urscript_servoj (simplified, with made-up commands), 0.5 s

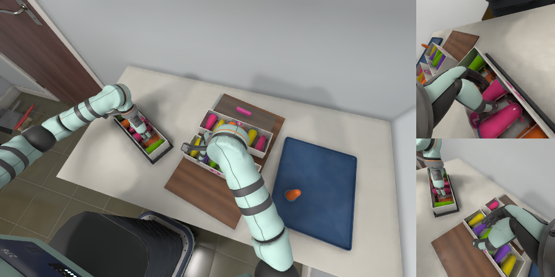R joints 56 55 -29 108 113 -104 78, 482 -159 218, -38 28 -88, 91 30 -30, 37, tips 13 14 104, 18 65 105, 4 64 105. L joints 54 34 -37 78 111 -112 -31, 510 152 48, 6 25 -97, 31 92 26, 36, tips 10 -14 104, 17 -63 105, 3 -64 105. Torso joints 237. Base. Camera 317 -292 760, 36 22 -91, 43 -90 -5
right: servoj([0.9768, 0.9633, -0.4992, 1.8805, 1.9665, -1.8194, 1.3573])
right: rq_move(136)
right: set_thumb([0.013, 0.014, 0.104])
right: set_index([0.018, 0.065, 0.105])
right: set_middle([0.004, 0.064, 0.105])
left: servoj([0.9449, 0.5904, -0.6449, 1.3653, 1.9359, -1.9617, -0.5433])
left: rq_move(140)
left: set_thumb([0.010, -0.014, 0.104])
left: set_index([0.017, -0.063, 0.105])
left: set_middle([0.003, -0.064, 0.105])
set_torso([0.237])
set_base([0.000, 0.000, 0.0000])

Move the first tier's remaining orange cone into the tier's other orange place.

right: rq_move(137)
right: set_index([0.018, 0.064, 0.105])
left: servoj([1.0185, 0.6351, -0.6468, 1.4404, 2.0602, -2.0453, -0.4050])
left: rq_move(141)
set_base([0.000, 0.000, -0.0001])
